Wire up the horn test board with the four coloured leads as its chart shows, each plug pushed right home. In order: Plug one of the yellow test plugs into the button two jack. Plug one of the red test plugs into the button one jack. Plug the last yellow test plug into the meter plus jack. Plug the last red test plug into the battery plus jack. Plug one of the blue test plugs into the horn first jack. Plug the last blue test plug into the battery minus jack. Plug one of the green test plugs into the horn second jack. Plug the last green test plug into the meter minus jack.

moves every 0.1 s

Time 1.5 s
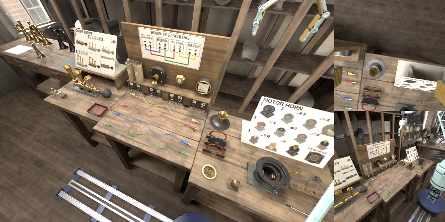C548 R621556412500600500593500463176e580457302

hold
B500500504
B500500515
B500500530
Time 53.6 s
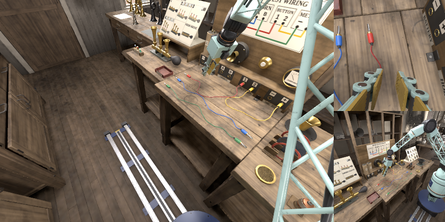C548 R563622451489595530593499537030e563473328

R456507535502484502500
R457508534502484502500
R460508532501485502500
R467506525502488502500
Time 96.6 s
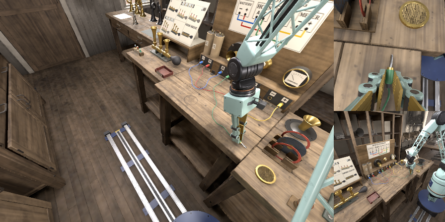C548 R584640335520594472419500441016e560456304

hold
R500498500500499500500
R500487500500496500500
R501475501500492500500
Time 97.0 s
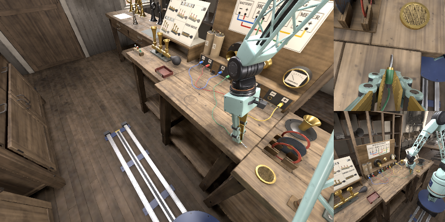C548 R584638335521594472421500439015e560455302

R506468505500488500500
R512470511500484500500
R517478517499482500500
R521485521499481499500
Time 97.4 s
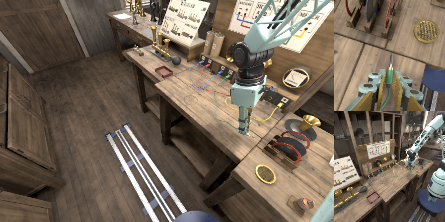C548 R587627338524594478433500426015e559449291

R523490523499481498500
R523491523500481498500
R523493523501481499500
R523494522501481499500
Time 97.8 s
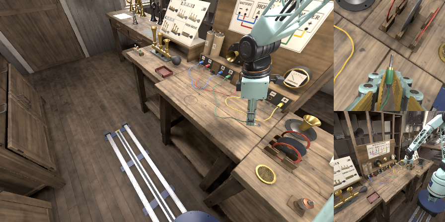C548 R597622349530594484459498409015e561449290

R523495523502481499500
R523497523502481499500
R523499523501481499500
R523500523501480498500
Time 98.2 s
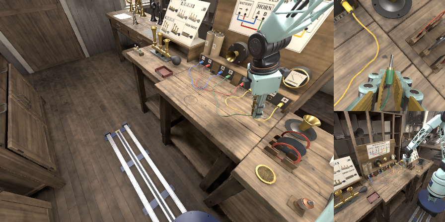C548 R607620358533594494485498401015e565449290

R523501523501480498500
R523500522502481499500
R523502522502481499500
R523502523502481499500
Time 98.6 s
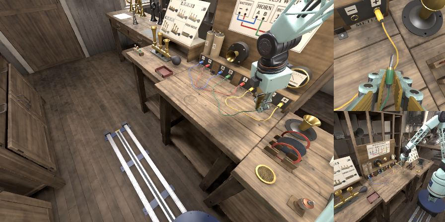C548 R616621367533594503514499401015e569450292

R523503524501481499500
R523504523501481500500
R523506522502481500500
R523506522502481499500
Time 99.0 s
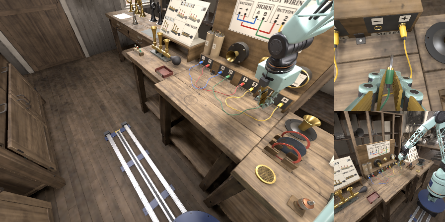C548 R626622377531594512540499408015e576452294

R522506522502482499500
R521509520501484499500
R517514516501489499500
R513517511501495499500
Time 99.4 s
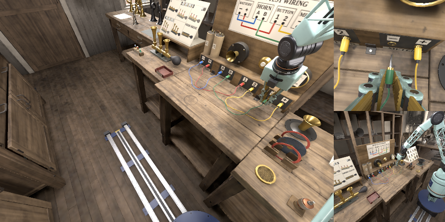C548 R634626385527594519559499420015e582456299

R507512505
R502504502501499500500
hold
R500501500
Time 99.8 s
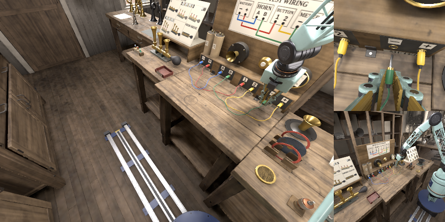C548 R636629387527594520561500421015e584458301

R501501500
R504500503501501499500
R507500505
R507500506501500499500
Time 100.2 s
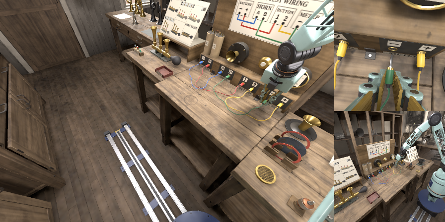C548 R638629388528594521560500420015e585458302

R507501506501500499500
R507500505
R507499505
R507499505
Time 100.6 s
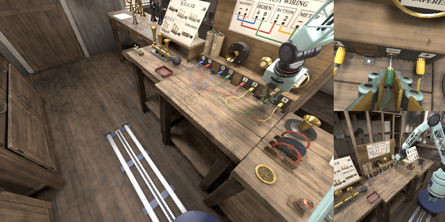C548 R640630390528593522560500420015e586459303

R509500507
R510500507
R511499509
R511500509
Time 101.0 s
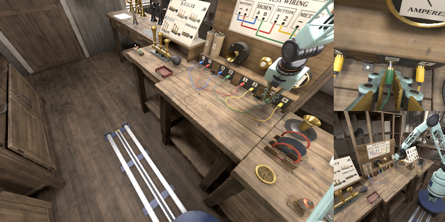C548 R644630392528594521560500420015e589461305

R512500509
R512500509
R509501507
hold
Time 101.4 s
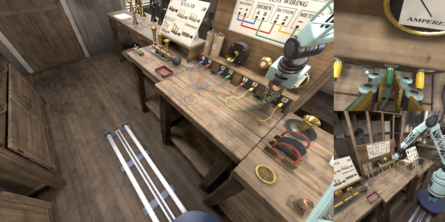C548 R646629394527594520560500420015e590462306

R505500504
R503500503
R502500502
R502500501
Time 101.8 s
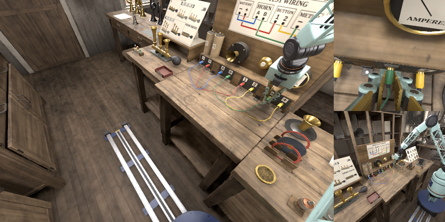C548 R646629394528593521560500420015e590462306

hold
hold
R502501501501500499530
hold
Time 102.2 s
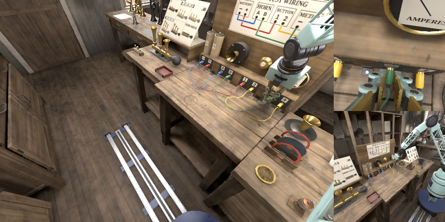C548 R646629394528593522560500420015e590461305

hold
hold
hold
hold
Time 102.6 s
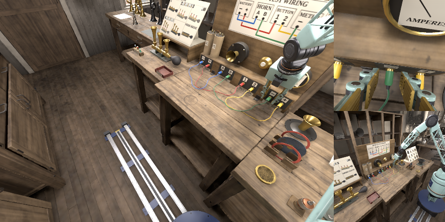C548 R646630394528593522561500420045e590462305

R498494499
R495483496
R490471492
R485463488
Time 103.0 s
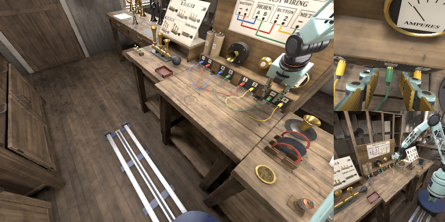C548 R645625393529593522561500420045e587458300

R479460485
R475461481
R473462480
R473462479
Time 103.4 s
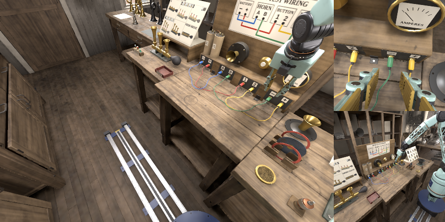C548 R634606385529593523561501420045e577448285

R472464479
R474467481
R478471484
R483477487
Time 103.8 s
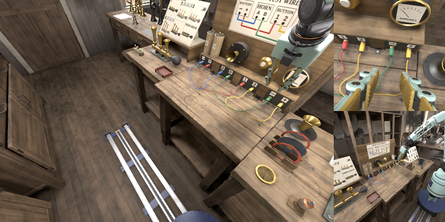C548 R624592377529593523561501421045e568441269

R489486492
R495495497
hold
hold
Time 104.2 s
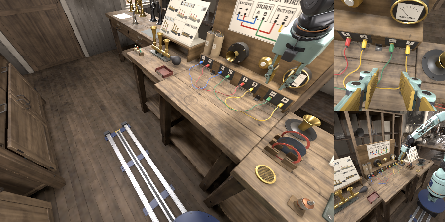C548 R621588375529593522561500420045e566440265

hold
hold
hold
hold
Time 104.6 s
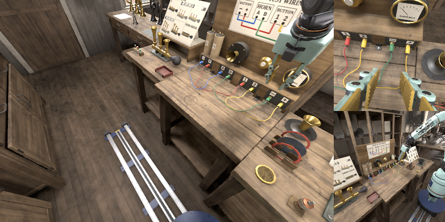C548 R621588375528593522561500420045e566440266

hold
hold
hold
hold
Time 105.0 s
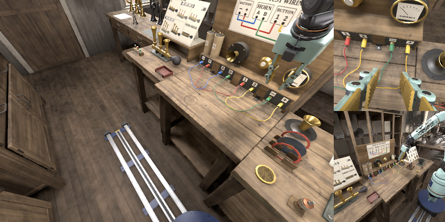C548 R621588375528593522561500420045e566440266

done
